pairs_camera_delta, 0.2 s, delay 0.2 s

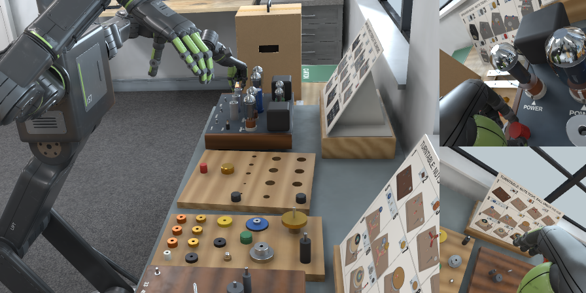R -74 -139 974, 7 90 42, 92 11 -38, 96, tips 15 -12 123, 21 106 124, 4 106 125, -13 107 122, -28 104 102. L 70 -222 1966, 8 91 42, -85 28 -45, 8, tips 15 -29 125, 15 -62 126, 6 -43 74, -10 -40 66, -21 -39 60. Base. Camera 735, -7 -90 -42

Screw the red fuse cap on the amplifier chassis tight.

R: position x=+0 y=+0 z=+0 | L: position x=+0 y=+0 z=+0 grip=-8 thumb thumb_x=+3 thumb_y=-28 thumb_z=-11 index index_x=+4 index_y=+27 index_z=-12 middle middle_x=+0 middle_y=+0 middle_z=-3 ring ring_x=+0 ring_y=+0 ring_z=-3 little little_x=+1 little_y=+0 little_z=-3 | base forward=+0 left=+0 turn_left=+0.0
